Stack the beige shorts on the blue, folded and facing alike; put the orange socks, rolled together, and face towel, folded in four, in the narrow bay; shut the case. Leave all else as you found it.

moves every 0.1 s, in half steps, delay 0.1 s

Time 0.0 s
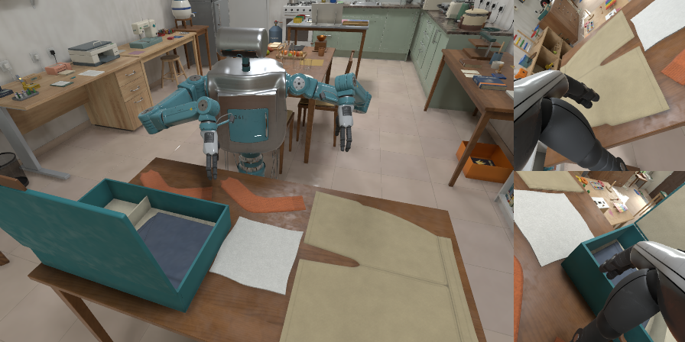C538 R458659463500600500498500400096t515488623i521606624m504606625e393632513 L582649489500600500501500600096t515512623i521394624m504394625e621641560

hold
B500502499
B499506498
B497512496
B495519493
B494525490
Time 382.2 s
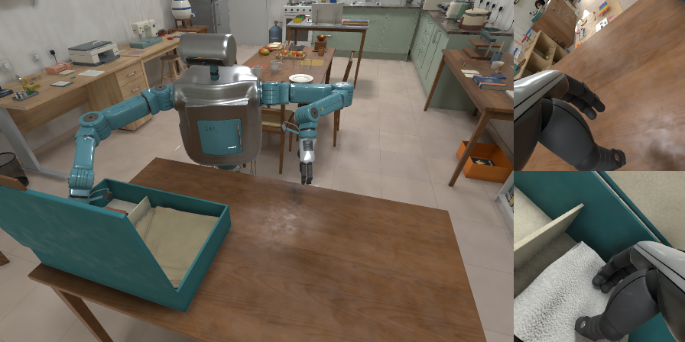C538 R347694407500600500467500406047t515516624i521578626m504577625e339631501 L540665454499600500499500600057t515489624i521417625m504417625e590620533

hold
hold
hold
R499490499
R499478499
R500470500i499501500m500501500
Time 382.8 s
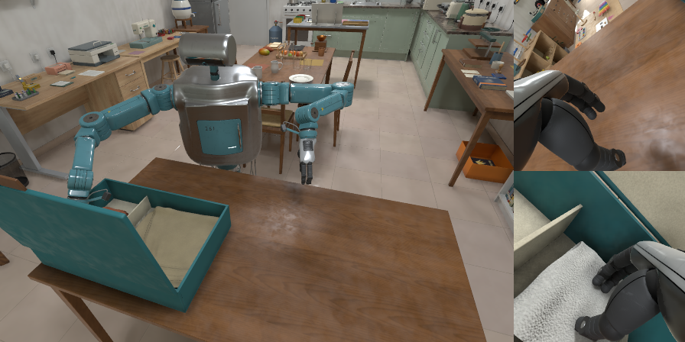C538 R347693407500600500467500406047t515516624i521578626m504578625e340631500 L540665454499600500499500600057t515489624i521417625m504417625e590620533

R500466500i499500500
R501464501i500499500m500499500
R501462501t500499500i501500500m500501500
R503460503m500501500
R504456507503502500500i500501500
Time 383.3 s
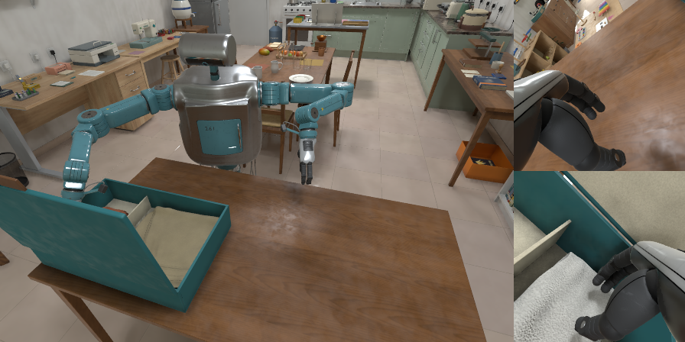C538 R347684407500600500467500406047t515516624i521578626m504578625e339628501 L540665454499600500499500600057t515489624i521417625m504417625e590620533

R507452510t500499500
R511452515500500500500t500498500i500501500m500501500
R515448519i500501500e488474514
R517446522t500498500i500502500m500501500
R520442525m500501500
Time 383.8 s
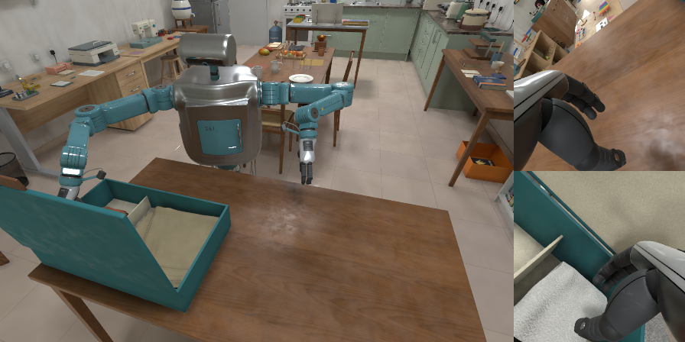C538 R349672410500600500466500406051t515514624i521579626m504580625e336623504 L540665454499600500499500600057t515489624i521417625m504417625e590620533

R521442529m500501500
R523438531i500501500m500501500
R521440529
R515462519
R507486507
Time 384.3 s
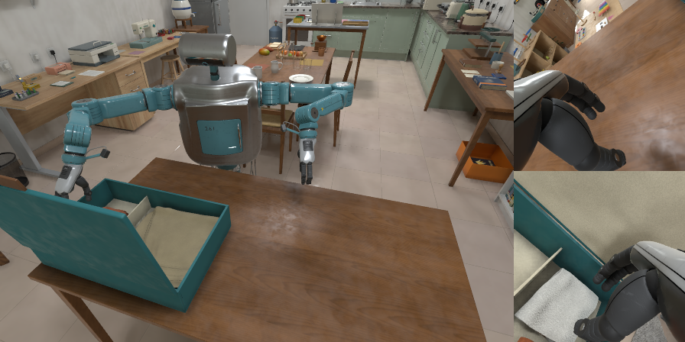C538 R354656417500600500466500406053t515513624i521581626m504581625e334618507 L540665454499600500499500600057t515489624i521417625m504417625e590620533

hold
hold
hold
R503482497494500503500
R507464496486500505500
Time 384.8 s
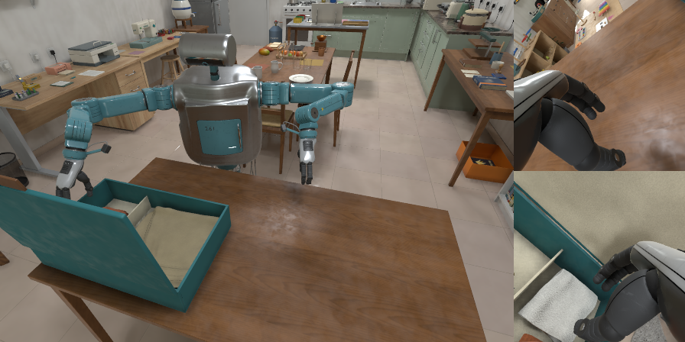C538 R355654418500600500466500406053t515513624i521581626m504581625e334617508 L540665454499600500499500600057t515489624i521417625m504417625e590620533

R507456496481500506500
R506458495481500506500
R506456492481500506500
R508456490481500506500e500484503
R508456490481500506500
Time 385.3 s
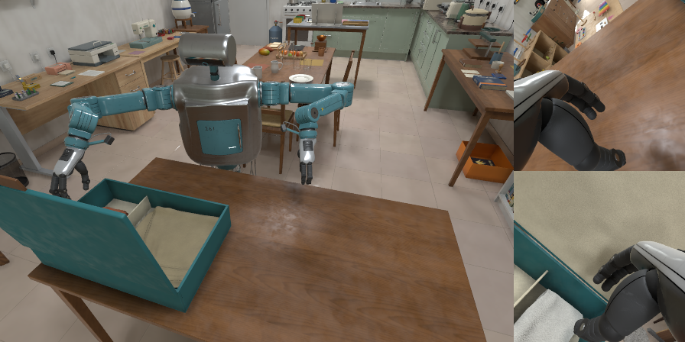C538 R357643416494598484467483407053t515513624i521581626m504581625e333616509 L540665454499600500499500600057t515489624i521417625m504417625e590620533

R508458490481500506500
R505458490481500506500t500499500
R505458487481498506500
R505458487483500508500
R505458487483500505500
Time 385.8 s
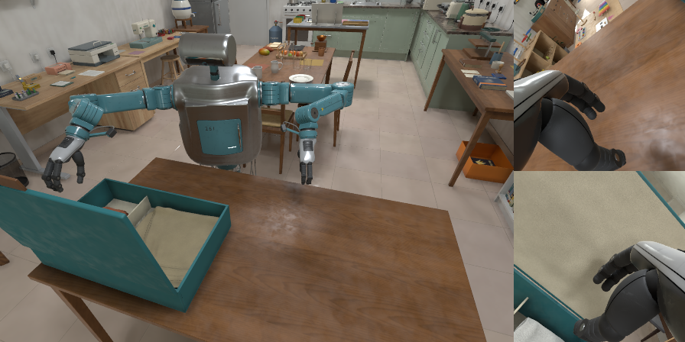C538 R358631413488594467469465411054t515512624i521581626m504581625e333614510 L540665454499600500499500600057t515489624i521417625m504417625e590620533

R506458486483500505500
R504458486481500506500
R504460483481500506500
R504460483481500506500
R502460482481500506500
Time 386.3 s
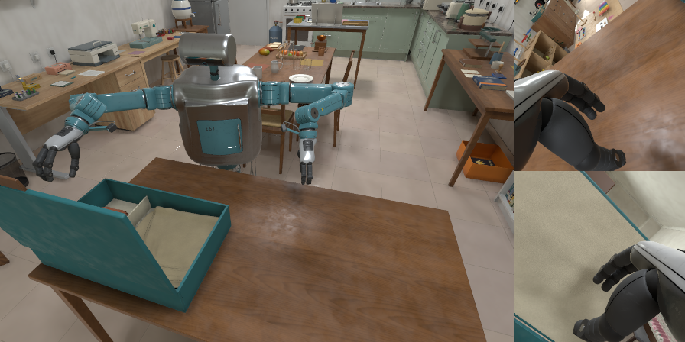C538 R359620408484587453471450418054t515512624i521581626m504581625e334612509 L540665454499600500499500600057t515489624i521417625m504417625e590620533

R502458479481500506500
R501460477483500508500
R501460477483500508500e509490489
R500460476481500506500e507490493
R501460475481500506500
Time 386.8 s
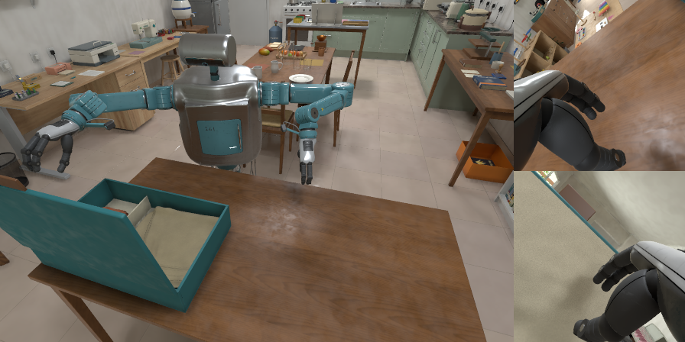C538 R359609402478577440474436428054t515512624i521581626m504581625e336611507 L540665454499600500499500600057t515489624i521417625m504417625e590620533

R500460473481500506500
R499462472481500506500
R500460470481500506500
R500464473481500506500
R501476483
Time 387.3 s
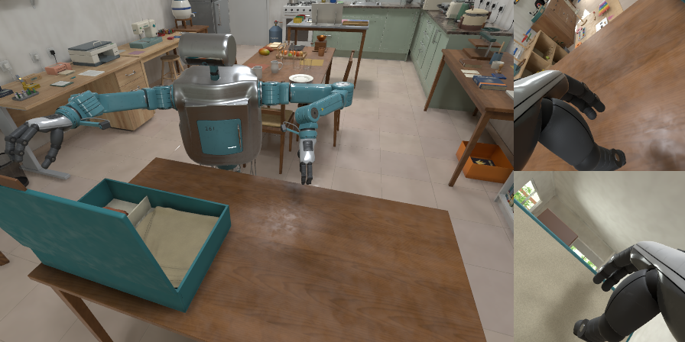C538 R359598394474565428478424439054t515512624i521581626m504581625e339610503 L540665454499600500499500600057t515489624i521417625m504417625e590620533

hold
hold
hold
R492496483
R486490464
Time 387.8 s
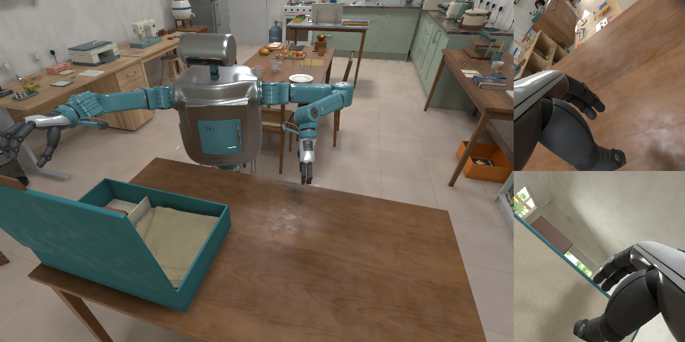C538 R359596392474562426479421442054t515512624i521581626m504581625e340610502 L540665454499600500499500600057t515489624i521417625m504417625e590620533

R485488457
R485488460497500500500
R485490462e521492484
R488496463e524488481
R488498463
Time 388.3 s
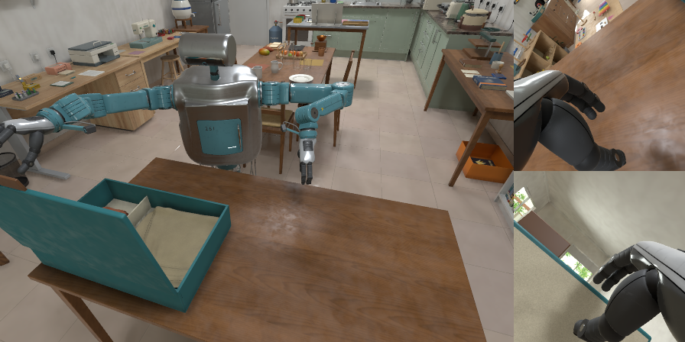C538 R355593382474561426479421442054t515512624i521581626m504581625e345608496 L540665454499600500499500600057t515489624i521417625m504417625e590620533

R486500461
R486500461
R488502463
R490504471
R492504480
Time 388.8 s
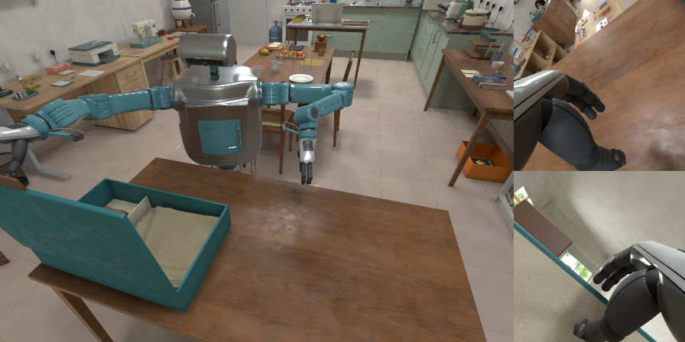C538 R351593372474561426479421442054t515512624i521581626m504581625e353607490 L540665454499600500499500600057t515489624i521417625m504417625e590620533

R495506488503500500500
R500508494507500499500
R500512497509500498500
R501518499510500496500
R499524499510500496500
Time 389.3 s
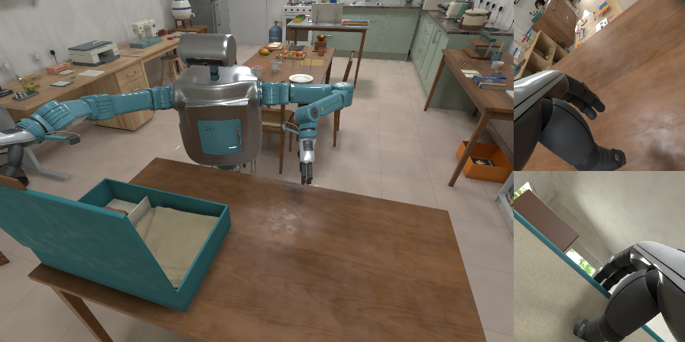C538 R351596370475565429478424438054t515512624i521581626m504581625e357606488 L540665454499600500499500600057t515489624i521417625m504417625e590620533

R499524499509500498500
R499516499
R500506500501500499500
hold
hold
hold
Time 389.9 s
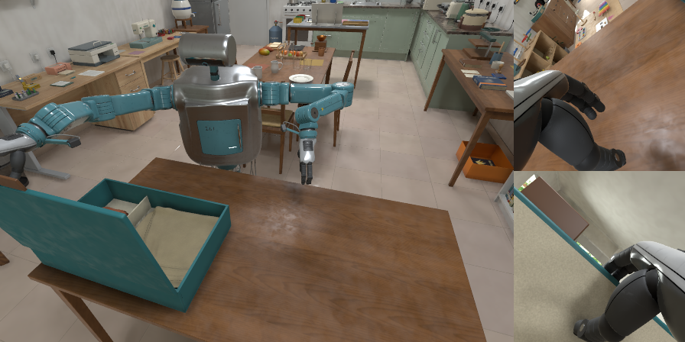C538 R351600370476569432477428435055t515512624i521582625m504581625e357607487 L540665454499600500499500600057t515489624i521417625m504417625e590620533

R500500503i500498500
R501498507
R502498511
R504498513
R505498512i499497500
R504498510
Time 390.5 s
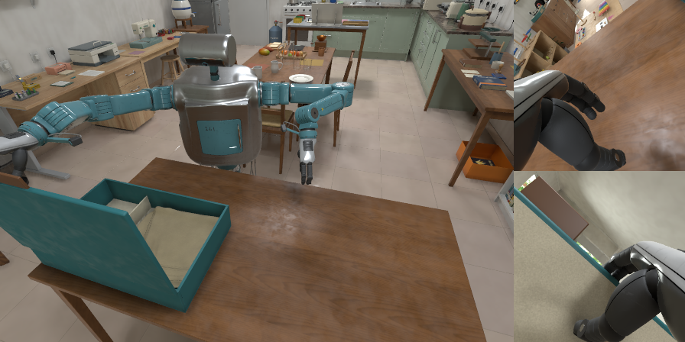C538 R351600371476569432477428435055t515512624i522583625m504581625e355607489 L540665454499600500499500600057t515489624i521417625m504417625e590620533

R502498511
R504498513
R504498513
R502500511i500497499
R505500512
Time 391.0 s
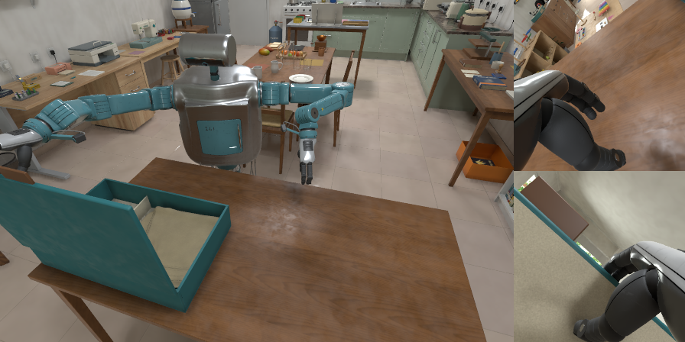C538 R352599374476569432477428435055t515512624i521582625m504581625e352607490 L540665454499600500499500600057t515489624i521417625m504417625e590620533

R504500513i500497500
R504498513
R504498510
R504500510
R504500513e491494505
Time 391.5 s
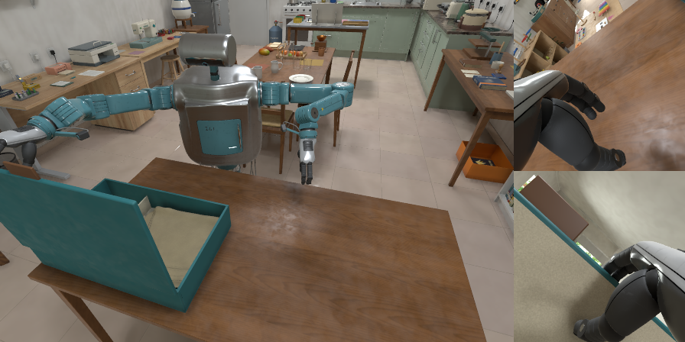C538 R353599377476569432477428435054t515512624i521581625m504581625e350607492 L540665454499600500499500600057t515489624i521417625m504417625e590620533

R504500513e490494509
R504500513
R504502510
R504500510
R502500509i500498500
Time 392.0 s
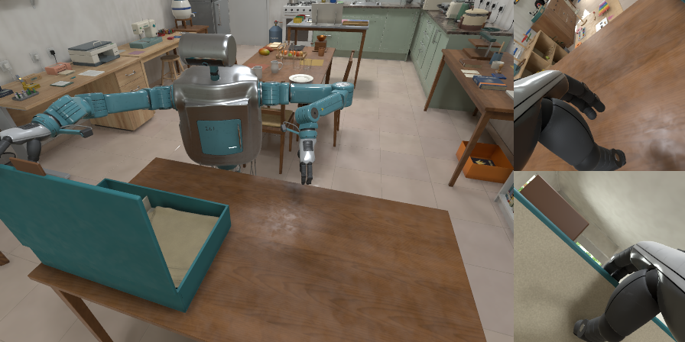C538 R354599380476569432477428435054t515512624i521581625m504581625e348607494 L540665454499600500499500600057t515489624i521417625m504417625e590620533

hold
hold
R501502501
R504502510
R506502519
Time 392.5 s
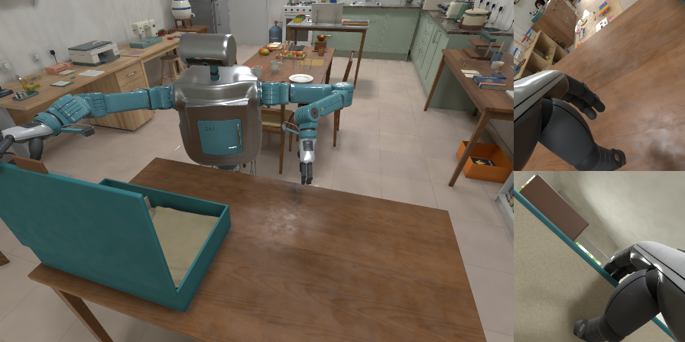C538 R355599381476569432477428435054t515512624i521581625m504581625e347607495 L540665454499600500499500600057t515489624i521417625m504417625e590620533

R507502523
R509502524501500499500
R510504526
R510504529
R511504530501500501500
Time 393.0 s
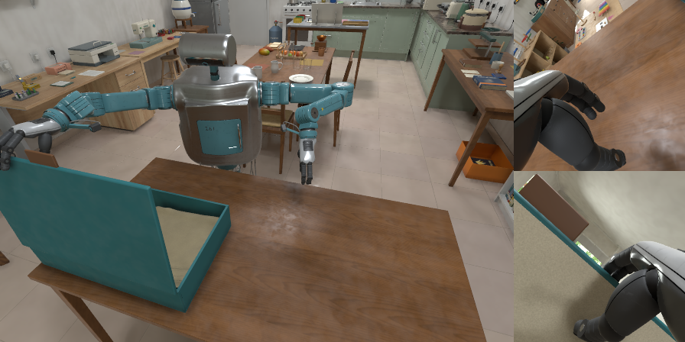C538 R357599388476569432476428435054t515512624i521581625m504581625e343608498 L540665454499600500499500600057t515489624i521417625m504417625e590620533

R511506533i500498501
R512506535
R512508537
R514508539e482498522
R512508537
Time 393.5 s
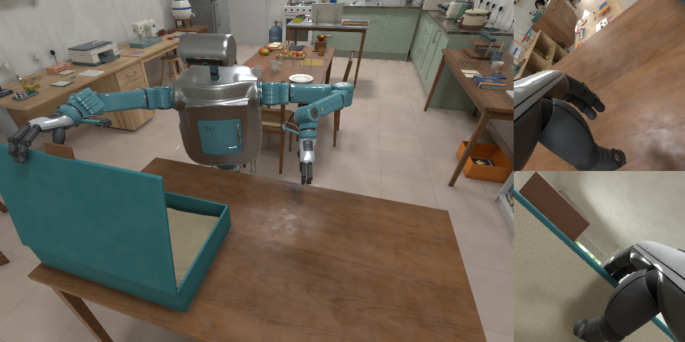C538 R360600397476570432477428434054t515512624i521582626m504581625e339609503 L540665454499600500499500600057t515489624i521417625m504417625e590620533

R512508537i500498499
R514512536
R514512536
R511512536
R511514536
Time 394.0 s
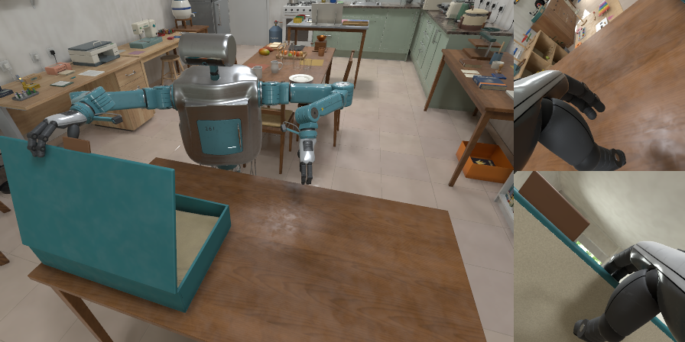C538 R364603407476570432477428434054t515512624i521580625m504581625e335610508 L540665454499600500499500600057t515489624i521417625m504417625e590620533

R512516535
R512516535i501500500
R512518535500500500500
R512520535497500500500i500501500
R512522535
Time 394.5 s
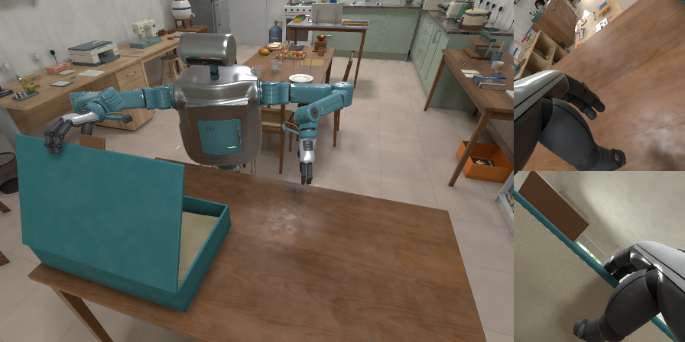C538 R367607416476569432477428435054t515512624i522581625m504581625e332612512 L540665454499600500499500600057t515489624i521417625m504417625e590620533

R512522535499500501500
R510520532
R506514519
hold
hold
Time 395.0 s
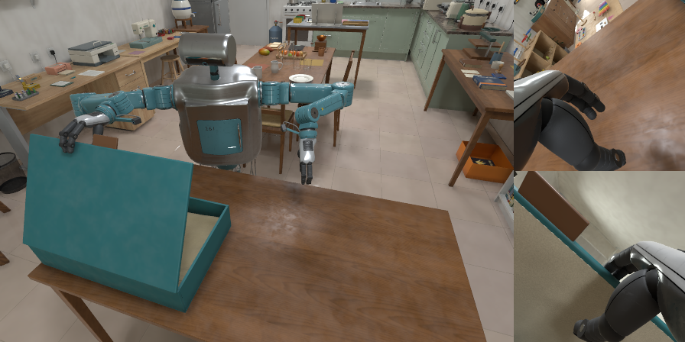C538 R370612423476568431477427436054t515512624i521581625m504581625e330614515 L540665454499600500499500600057t515489624i521417625m504417625e590620533

R500500500
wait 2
R500500497 B499500500
R497500494 B497501500
R498500491 B496502500
R498498491e501492499 B495502500
R496500487 B494502500
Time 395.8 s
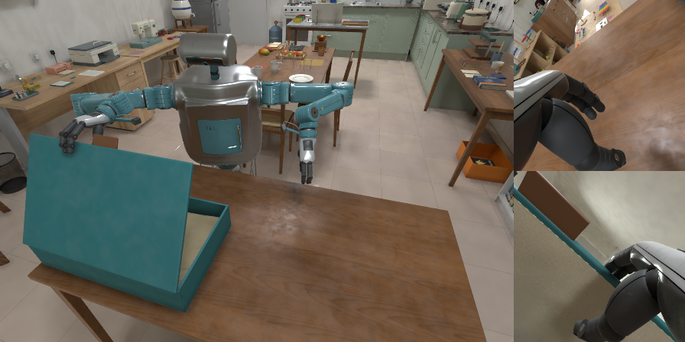C538 R370612423475568431477427436054t515512624i521581625m504581625e330614516 L541665455499600500499500600057t515489624i521417625m504417625e590620534

R494500484 B493503500
R494500481 B492503500
R495500480 B490503500
R494500478 B489504500
R491498478 B489504500
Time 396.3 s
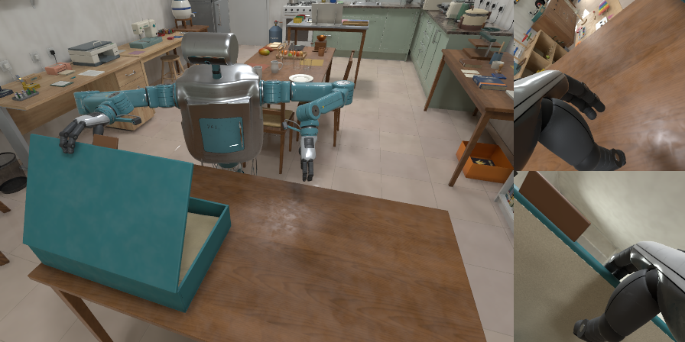C538 R370612423475568431477427435054t515512624i521581625m504581625e332614519 L542665459499600500499500600057t515489624i521417625m504417625e592620539

R493498474 B488504500
R490500471 B487505500
R490500471 B486505500
R490500471 B486505500
R489500470 B485505500
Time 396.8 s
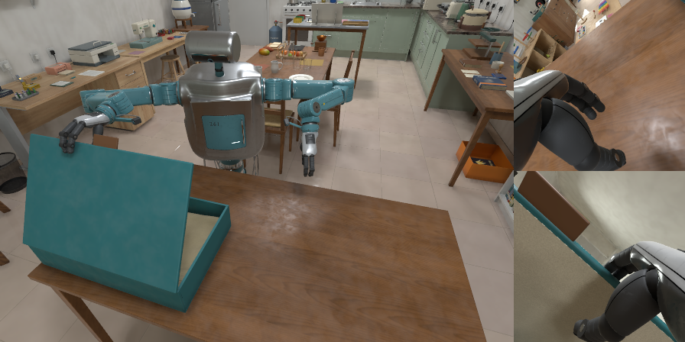C538 R370612423476568431477427435054t515512624i521581625m504581625e336614523 L545665467499600500499500600057t515489624i521417625m504417625e594620546

R489500467 B485506500
R490498468 B485506500
R489500467 B485506500
R489502467e509492489 B484506500
R489500467e511492488 B484506500
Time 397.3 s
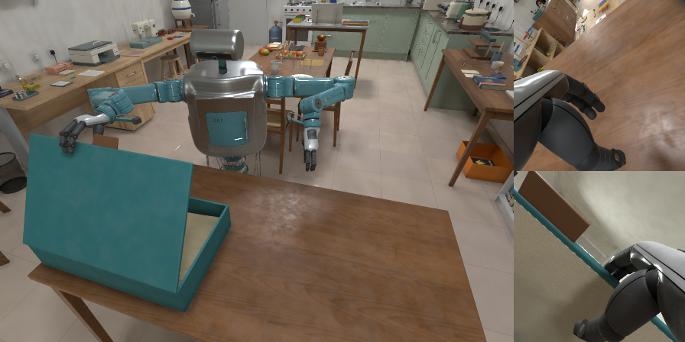C538 R370612423475568431477427435054t515512624i521581625m504581625e342614528 L548665475499600500499500600057t515489624i521417625m504417625e597620554

R490498468 B484505500
R490500468 B485505500
R487500468 B486505500
R490500468 B486505500
R492500470 B486505500
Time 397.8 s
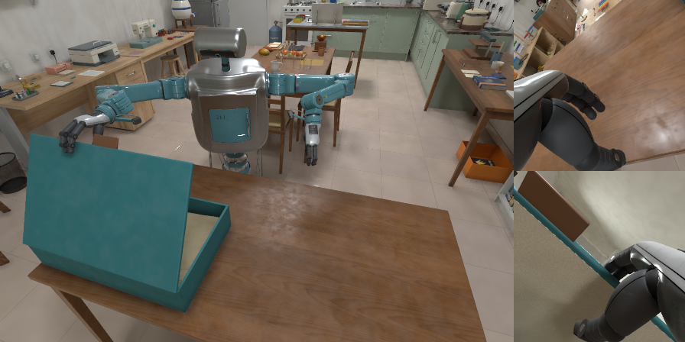C538 R370611423476568431477427436054t515512624i521581625m504581625e348613532 L551665483499600500499500600057t515489624i521417625m504417625e600620562

R491500473 B487505500
R491500476 B488505500
R491502476 B488504500
R493500477 B489504500
R492500480 B490504500
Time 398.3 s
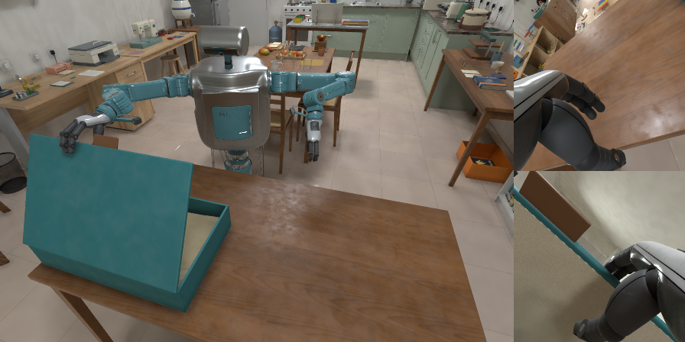C538 R370612423476568431477427435054t515512624i521581625m504581625e354613535 L553665490499600500499500600057t515489624i521417625m504417625e603620570

R494500481 B492503500
R495500483 B493502500
R494500487 B494502500
R496500490 B494502500
R499500493 B496502500
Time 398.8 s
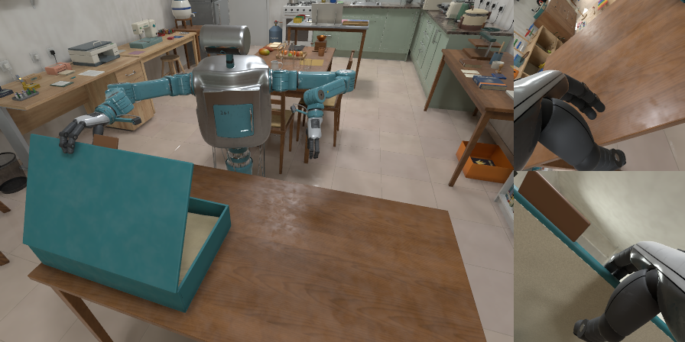C538 R370612423476568431477427436054t515512624i521581625m504581625e358613537 L555665495499600500499500600057t515489624i521417625m504417625e604620574

R497500494 B497501500
hold
hold
R500500500
hold
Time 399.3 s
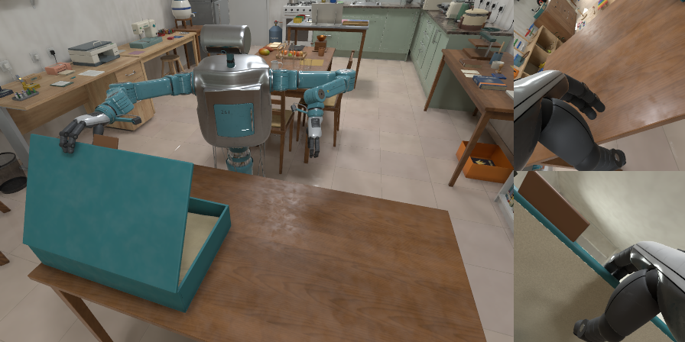C538 R370612423476568431477427436054t515512624i521581625m504581625e359613538 L555665496499600500499500600057t515489624i521417625m504417625e605620576

hold
R500500500
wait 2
R504508510
R506516522499500501500
R507520526
R506520524497500500500
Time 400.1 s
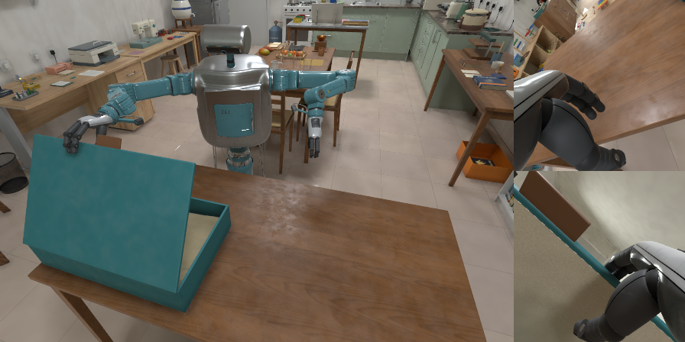C538 R371614426475568431478426436054t515512624i521581625m504581625e358614539 L555665496499600500499500600057t515489624i521417625m504417625e605620575

R507520523
R507522523
R507520523499500501500
R506522522
R506524522497500500500
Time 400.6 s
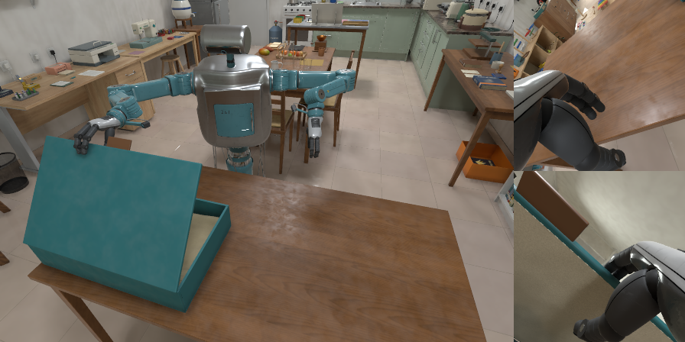C538 R373619432475566429478425438054t515512624i521581625m504581625e354617543 L555665496499600500499500600057t515489624i521417625m504417625e605620576

R508524520
R508524520
R508524520499500501500
R506524519
R506526519
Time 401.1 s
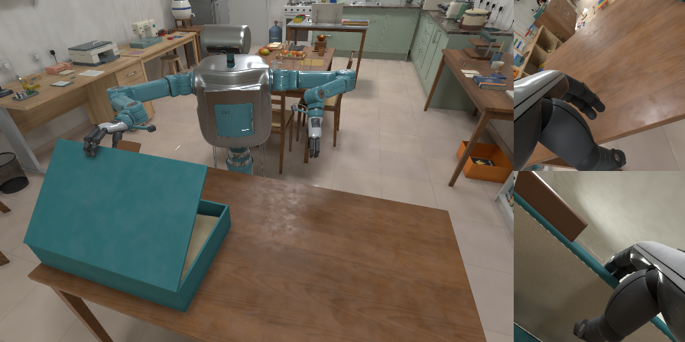C538 R374625437474565428478424439054t515512624i521581625m504581625e351621547 L555665496499600500499500600057t515489624i521417625m504417625e605620576

R506526519
R506528519499500501500e492504510
R506526519
R506526516497500500500
R506528516
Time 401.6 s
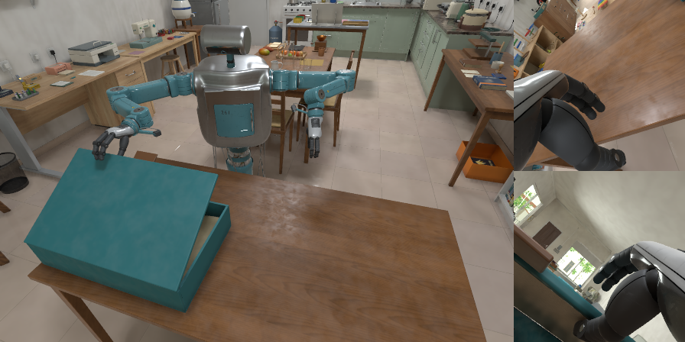C538 R376632442474564427479423440055t515512624i521581625m504581625e348623549 L555665496499600500499500600057t515489624i521417625m504417625e605620575

R506530516
R503530516t501501500
R505528514499500501500
R505528514
R504528513
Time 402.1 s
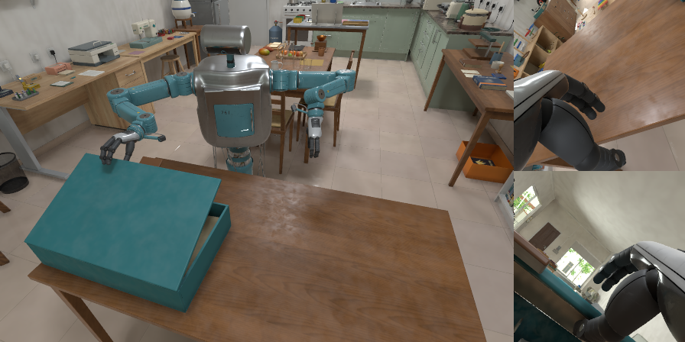C538 R378639446474563426479422441055t515512624i521581625m504581625e347626551 L555665496499600500499500600057t515489624i521417625m504417625e605620575

R502530511499500501500
R504528510497500500500
R504528510t500501500
R504528510
R504528510499500501500
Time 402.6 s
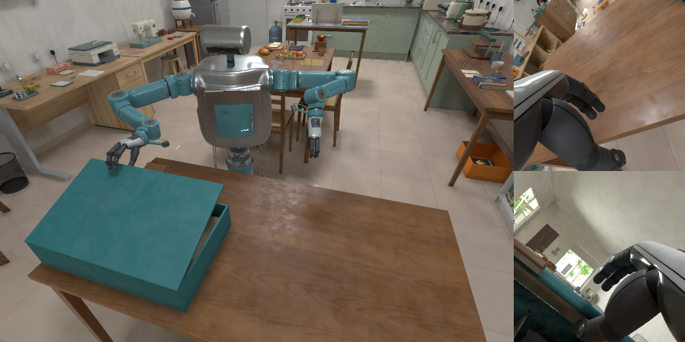C538 R379647449474562426479421442055t515512624i521581625m504581625e347629553 L555665496499600500499500600057t515489624i521417625m504417625e605620575

R502528509
R504528507t500502500e501502499
R504526507
R503516503t499502501
R501508501500500500500
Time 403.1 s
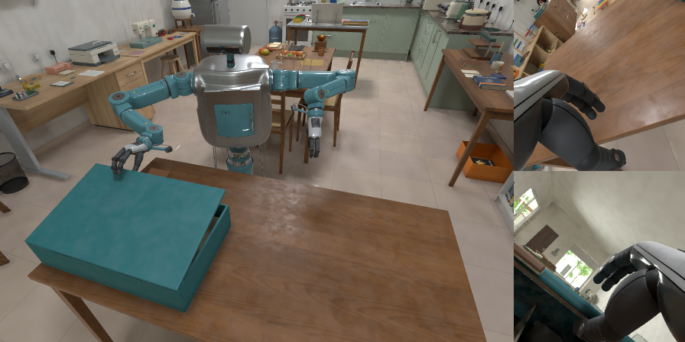C538 R379654451473561425480421443054t515513624i521581625m504581625e347631553 L555665496499600500499500600057t515489624i521417625m504417625e605620575

R500500500
Rt500501500
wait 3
R499498499t501501499
hold
hold
Rt500501500
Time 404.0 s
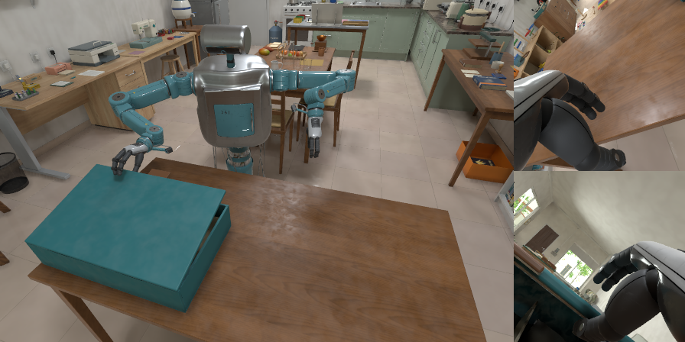C538 R379654451473561425480420443054t516512624i521581625m504581625e347631553 L555665496499600500499500600057t515489624i521417625m504417625e605620575

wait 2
R500508503
R501516507
R502520509t499501500
R501518507
R503518506
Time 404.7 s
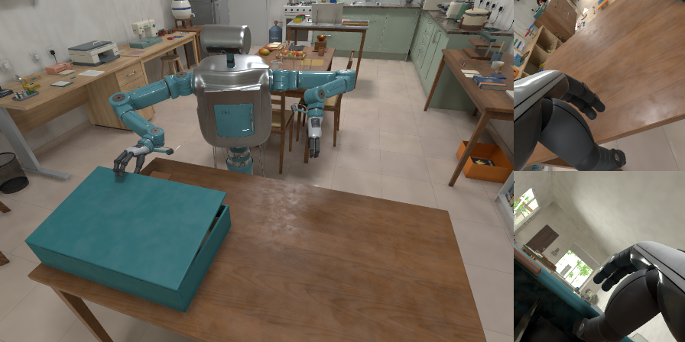C538 R380657452473560425480420443054t515512624i521581625m504581625e347633553 L555665496499600500499500600057t515489624i521417625m504417625e605620575

R503518506
R503516506
R501512507
R501512507
R503512506
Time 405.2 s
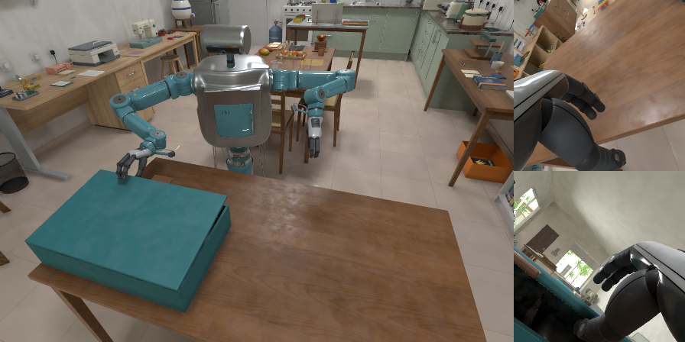C538 R380661454473560425480420443054t515512624i521581625m504581625e347634554 L555665496499600500499500600057t515489624i521417625m504417625e605620575

R503512506
R503510506
R503508506
R501508504t501500500
hold
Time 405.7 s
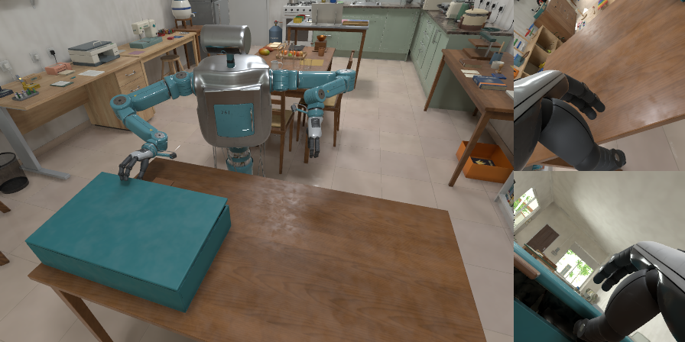C538 R381664455473560425480420443054t515512624i521581625m504581625e347635554 L555665496499600500499500600057t515489624i521417625m504417625e605620575

R501502501
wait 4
Rt500501501
R500500503
R501500507
R501502507497500500500
R503502506
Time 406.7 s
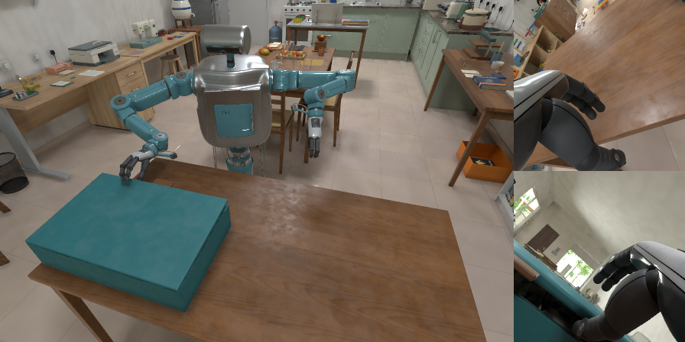C538 R381664456473561425480420443055t515512625i521581625m504581625e347636554 L555665496499600500499500600057t515489624i521417625m504417625e605620575

R503502506t500501499
R503502506
R501502504
R500502503
R500502503
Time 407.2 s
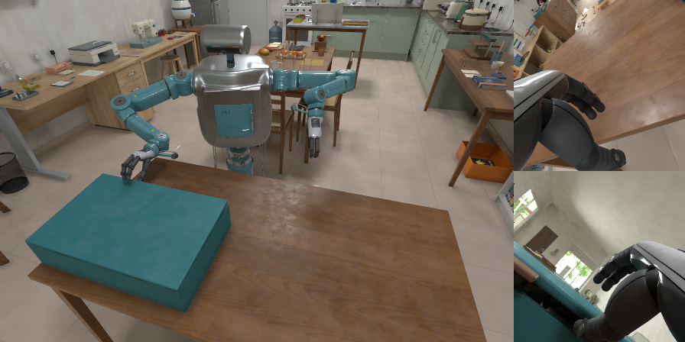C538 R382665457473560424480420444054t515512624i521581625m504581625e347636555 L555665496499600500499500600057t515489624i521417625m504417625e605620575

R501502501
R501502501
R501502501
R501502501
R500502503
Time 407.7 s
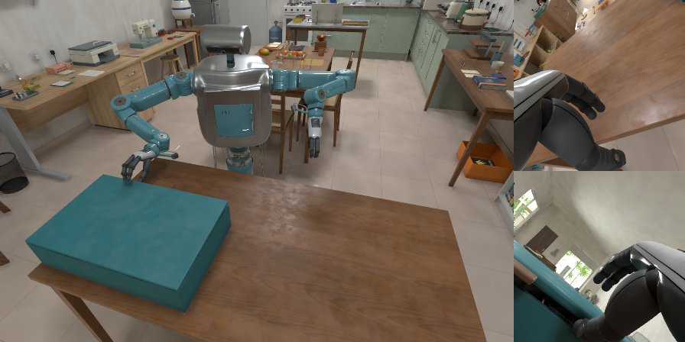C538 R382665458473560424480420444054t515512624i521581625m504581625e346636555 L555665496499600500499500600057t515489624i521417625m504417625e605620575

R501502501
Rt499501500
R501502501
Rt500500501
Rt500499500
